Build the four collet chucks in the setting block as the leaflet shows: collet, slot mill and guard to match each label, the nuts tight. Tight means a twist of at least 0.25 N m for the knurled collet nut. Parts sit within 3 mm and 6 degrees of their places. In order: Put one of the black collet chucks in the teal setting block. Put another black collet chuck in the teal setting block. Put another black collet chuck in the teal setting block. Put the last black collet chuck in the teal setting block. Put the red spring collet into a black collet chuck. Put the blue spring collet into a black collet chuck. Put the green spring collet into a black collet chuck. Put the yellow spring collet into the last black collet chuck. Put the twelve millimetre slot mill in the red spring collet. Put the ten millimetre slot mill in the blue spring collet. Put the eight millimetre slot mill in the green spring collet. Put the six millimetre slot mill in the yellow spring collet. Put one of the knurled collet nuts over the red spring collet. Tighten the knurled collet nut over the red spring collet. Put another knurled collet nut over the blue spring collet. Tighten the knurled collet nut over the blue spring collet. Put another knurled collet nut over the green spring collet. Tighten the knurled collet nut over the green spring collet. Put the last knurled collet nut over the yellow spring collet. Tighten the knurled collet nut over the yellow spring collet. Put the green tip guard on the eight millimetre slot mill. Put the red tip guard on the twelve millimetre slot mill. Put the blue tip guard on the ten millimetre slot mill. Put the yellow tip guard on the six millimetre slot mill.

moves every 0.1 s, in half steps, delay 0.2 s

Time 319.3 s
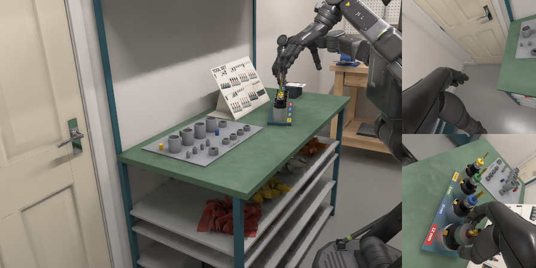C521 R609626766503599510466510407046t514515624i524577626m506576625r490542556l478542551e666569732 L574559537500600500599500514096t515512623i521394624m504394625r487393622l472396602e629550478

R502498496501450497500
R506498499502458499500r500499504l501499504
R504498500502458499500r500500502l500500502
R503496498500454500500l500500501e473496485
R503498498500430500500
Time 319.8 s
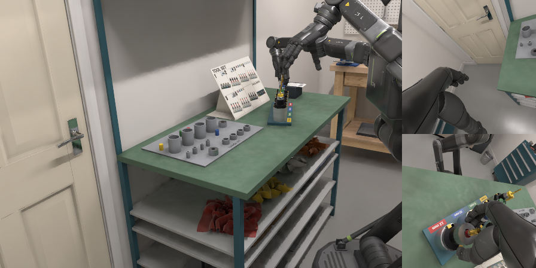C521 R609626766497600510527510404051t515514624i524580626m506580625r490540565l479539558e646572724 L574559537500600500599500514096t515512623i521394624m504394625r487393622l472396602e629550478

R503498498500404500500
R503500498499388498500
R503496501502384499500e548466523
R503494501502386499500
R501494502500386500500
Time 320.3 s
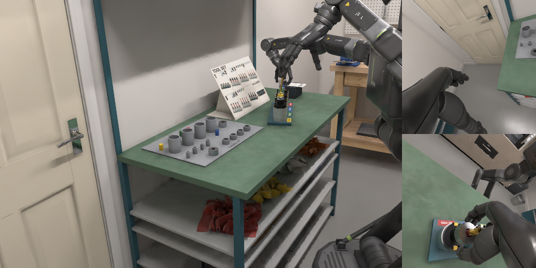C521 R609626766492600505581510442051t515514624i524580626m506580625r490540566l479539559e645567724 L574559537500600500599500514096t515512623i521394624m504394625r487393622l472396602e629549478

R500496500500384500500e566490527
R499498498500384500500
R499498498500384500500e585518528
R499498498500384500500
R500498500500384500500
